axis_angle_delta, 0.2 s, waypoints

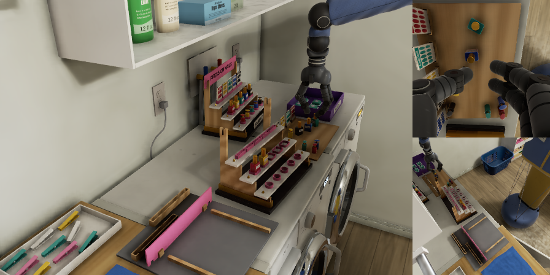R 834 -570 105, -2 1 -100, -100 5 2, 23, tips 0 -24 177, 15 22 178, -15 22 178. Camera 431 815 720, 48 -75 -46, -85 -53 -4

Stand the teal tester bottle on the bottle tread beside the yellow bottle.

position: 0.8 -4.7 -1.0; rotation: -0.09 -0.12 -0.99 6.1; gripper: 2.4; thumb: 0.0 0.0 0.0; index: 0.0 0.0 0.0; middle: 0.0 0.0 0.0
